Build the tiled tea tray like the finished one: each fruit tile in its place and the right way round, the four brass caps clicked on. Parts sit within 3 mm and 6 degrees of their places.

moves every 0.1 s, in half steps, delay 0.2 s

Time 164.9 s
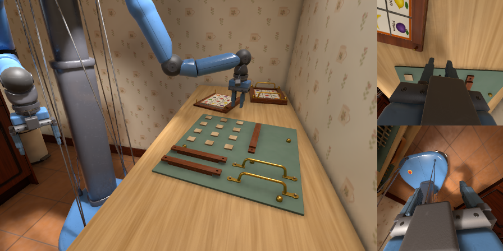C526 R375595404500600500423500437094e320526462 L561592494500600501586500449036e482540489

L506498388497492499500
L506498388498492501500
L508498387500494500500
L507500386500494500500
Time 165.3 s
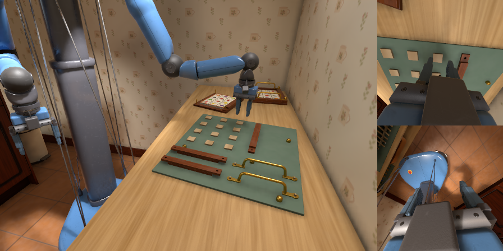C526 R375595404500600500423500437094e320526462 L562592470500600500589500454036e483540481

L504500389497494499500
L505498400497494499500
L506498415
L504500440500498500500
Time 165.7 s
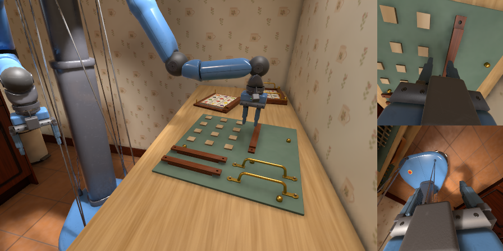C526 R375595404500600500423500437094e320526462 L564592445500600500591500458036e488536471

L501500466500498500500
L500498487
hold
hold
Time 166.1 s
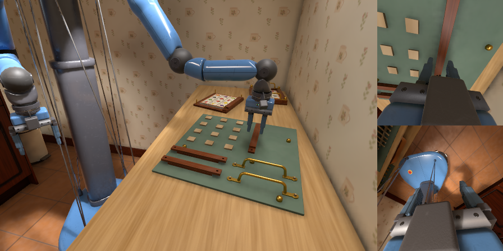C526 R375595404500600500423500437094e320526462 L565592431500600501592500461036e492532464

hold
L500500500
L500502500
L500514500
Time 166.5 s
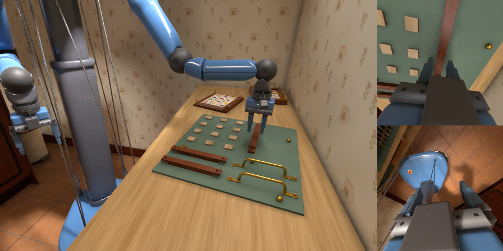C526 R375595404500600500423500437094e320526462 L565592430500600500592500461036e492532464

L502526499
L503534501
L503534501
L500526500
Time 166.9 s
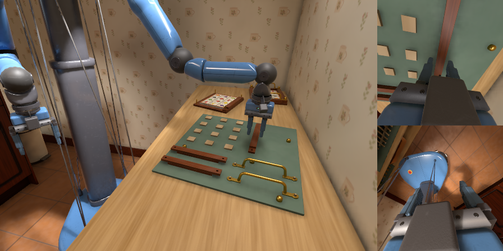C526 R375595404500600500423500437094e320526462 L565596430500600500592500461036e493531464

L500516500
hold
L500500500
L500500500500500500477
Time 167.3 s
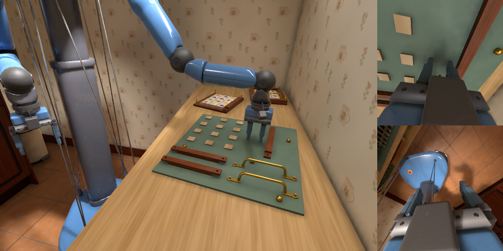C526 R375595404500600500423500437094e320526462 L565601430500600500592500461036e493531464

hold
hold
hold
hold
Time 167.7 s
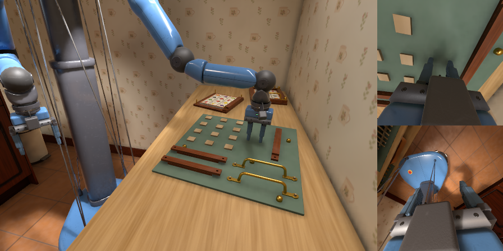C526 R375595404500600500423500437094e320526462 L565601430500600500592500461028e494531464

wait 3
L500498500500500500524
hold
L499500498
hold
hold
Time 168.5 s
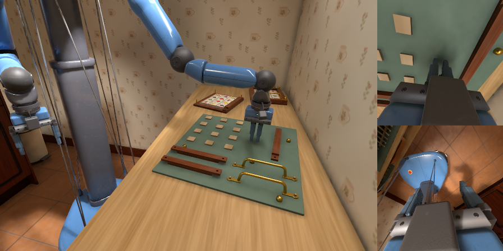C526 R375595404500600500423500437094e320526462 L565601430500600500592500461013e494531464

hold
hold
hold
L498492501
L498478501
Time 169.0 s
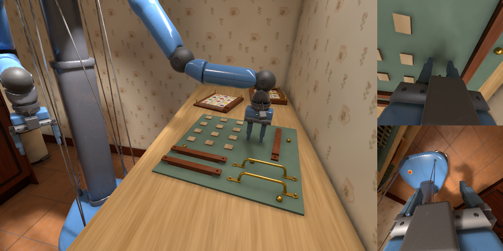C526 R375595404500600500423500437094e320526462 L565601430500600500592500461037e494531464

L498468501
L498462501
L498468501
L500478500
